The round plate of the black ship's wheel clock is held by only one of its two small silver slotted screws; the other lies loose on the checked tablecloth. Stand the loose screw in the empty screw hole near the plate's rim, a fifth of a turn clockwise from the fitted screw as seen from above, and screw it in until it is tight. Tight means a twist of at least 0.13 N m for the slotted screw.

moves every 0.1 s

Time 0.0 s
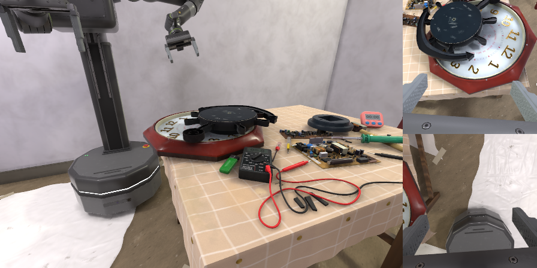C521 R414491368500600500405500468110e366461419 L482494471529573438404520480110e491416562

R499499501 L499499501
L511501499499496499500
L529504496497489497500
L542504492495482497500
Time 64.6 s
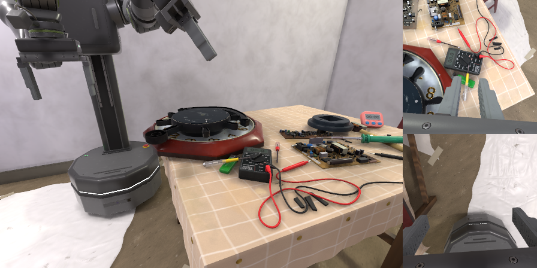C521 R414519368500600500405500468110e367489419 L506499350557582490483500401022e454463426

R499523501e499519498 L498522502e498515498
R499520501e499518497 L498519502e498515498
R499518501e499518497 L498518502e499515498
R499518501e499518497 L499519503e499515498
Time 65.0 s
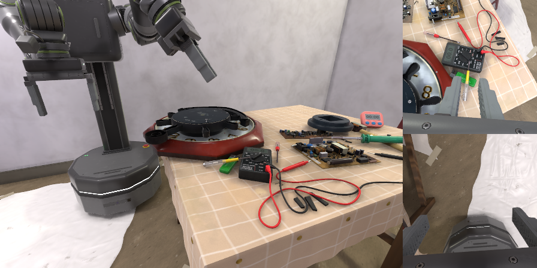C521 R414529368500600500405500468110e366498419 L506509350557582490483500401022e454472426

R499518501e499517497 L499518502e499514498
R499517501e499517497 L499516502e499514498
R499519501e499518497 L498517502e499515498
R499519500e499518497 L498518503e499515498
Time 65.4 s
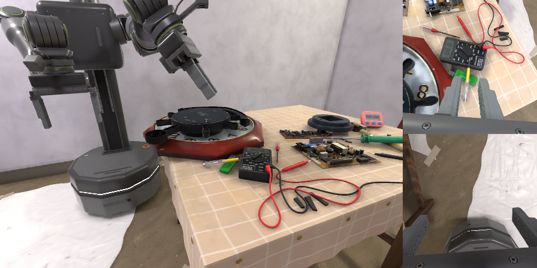C521 R414537369500600500405500468110e367506419 L506518350557582490483500401022e454480426

R499518500e499517497 L498517503e499515498
R499518501e499517497 L499518502e499514498
R499519501e499518498 L499518502e499514498
R499518501e499518498 L499517502e499514498
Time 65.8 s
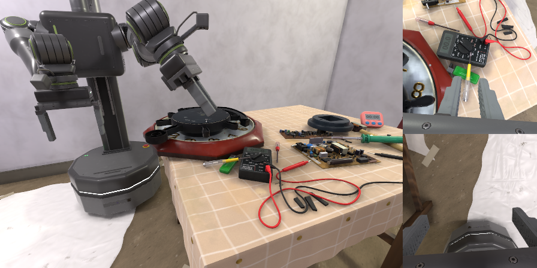C521 R414546368500600500405500468110e367515419 L506526350557582490483500401022e454489426

R499518501e499518497 L499517502e499515498
R499519501e499519497 L499518502e499516498
R499520501e499519498 L498520502e499517498
R499519500e499518498 L498519503e499516498
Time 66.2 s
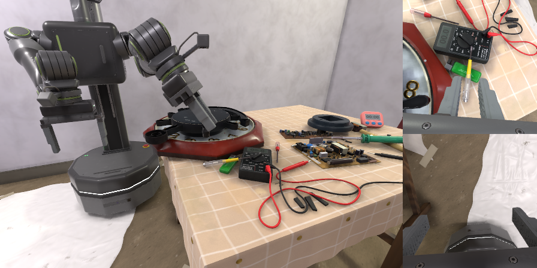C521 R414555369500600500405500468110e367524419 L506535350557582490483500401022e454498426

R499518501e499517498 L499518503e499515499
R499517501e499517498 L499516502e499514498
R499518501e499518498 L499517502e499514498
R499518500e499518497 L499517502e499515498
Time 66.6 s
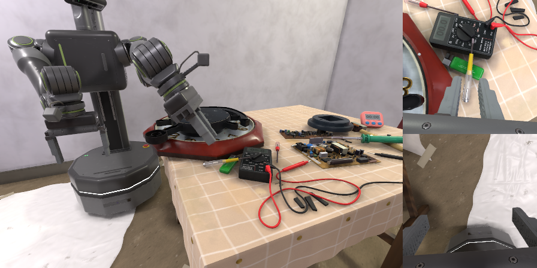C521 R414563369500600500405500468110e367532419 L506543350557582490483500401022e454506426

R499516500e500518497 L499516502e499515498
R499512501e500517496 L499512502e499514498
R499508501e500511497 L498507502e499508498
L498502502
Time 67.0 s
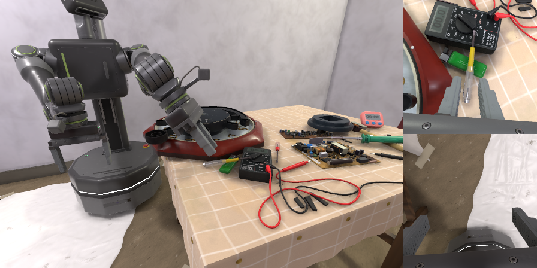C521 R413569368500600500405500468110e367540419 L506550350556582491483500401022e454513426

R499500501
hold
hold
L499500502
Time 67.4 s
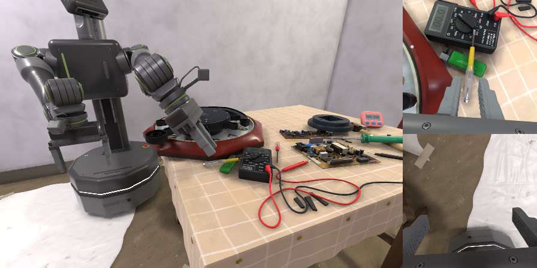C521 R413569368500600500405500468110e367539419 L506550350557582490483500401022e454513426

L499500502500500500497
L499503502500500498500
L500507502500501497500
L500510501500501496500
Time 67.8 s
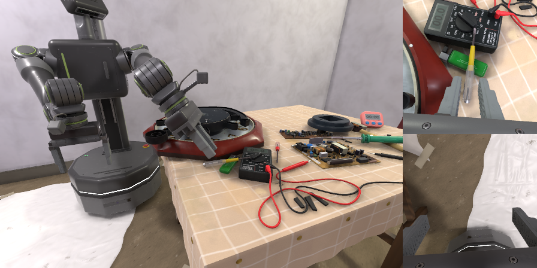C521 R413569369500600500405500468110e367540419 L506552351558581490483501402022e454515426

L500511501500502495500
L499510501501502495500
L499509501501501496500
L499505501500501497500
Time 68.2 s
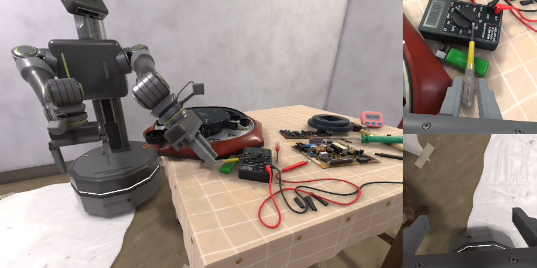C521 R413570369500600500405500468110e367540419 L507557350563577490481503402019e452518426

L500504502
L500501502500500498500
L499499502
hold
